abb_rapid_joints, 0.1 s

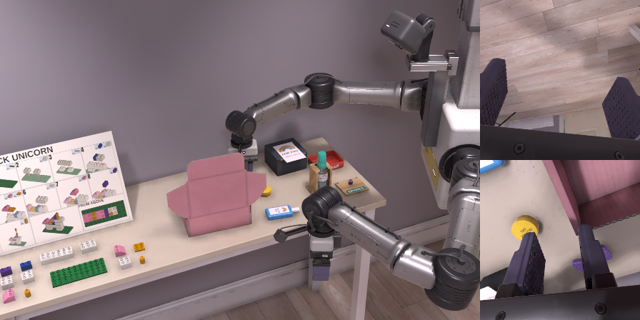R joints 87 17 -89 63 88 -89 -52, 655 -105 135, -1 0 -100, 99 13 -1, 35. L joints 90 76 -81 116 94 -98 40, 429 406 215, 0 0 -100, 0 -100 0, 94. Torso joints 315. Base. Camera 506 1574 1281, 8 -83 -55, -100 -7 -4
T_ROB_R: MoveAbsJ [87.3,17.4,-89.2,63.0,88.1,-88.9,-51.8], vmax, fine, tool0;
T_ROB_R: g_MoveTo 35.2;
T_ROB_L: MoveAbsJ [90.3,75.7,-81.1,115.5,94.0,-98.2,40.2], vmax, fine, tool0;
T_ROB_L: g_MoveTo 94.0;
Set_torso [315.3];
Set_base [0.0,0.0,0.0];

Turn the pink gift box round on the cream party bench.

T_ROB_R: MoveAbsJ [86.9,16.2,-90.2,58.5,87.8,-87.3,-65.1], vmax, fine, tool0;
T_ROB_L: MoveAbsJ [90.5,75.7,-81.0,115.5,94.2,-98.5,40.1], vmax, fine, tool0;
Set_torso [313.8];
Set_base [0.0,0.1,0.0];
